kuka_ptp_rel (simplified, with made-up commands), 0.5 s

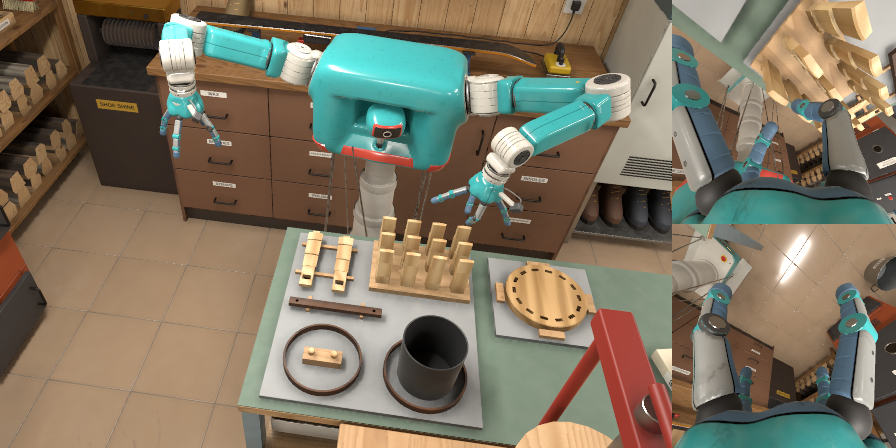R joints 97 85 -73 91 -71 105 -60, 441 -422 291, -1 -1 -100, -1 -100 1, 126, tips 0 -73 123, 72 0 123, 0 72 123, -72 0 123. L joints 109 85 -102 120 -64 66 56, 392 278 184, 4 -22 -97, 99 13 1, 27, tips 0 20 123, 96 0 108, 0 -20 123, -96 0 108. Torso joints 462. Base. Camera 1431 164 1060, -71 -15 -69, -25 97 5

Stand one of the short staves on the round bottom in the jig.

L: PTP_REL {A1 -3.24, A2 -0.57, A3 -1.09, A4 1.81, A5 -3.40, A6 -3.66, A7 0.48}
L: GRIP(25.2)
L: SET_middle({middle_x 0.0, middle_y 1.6, middle_z -0.2})
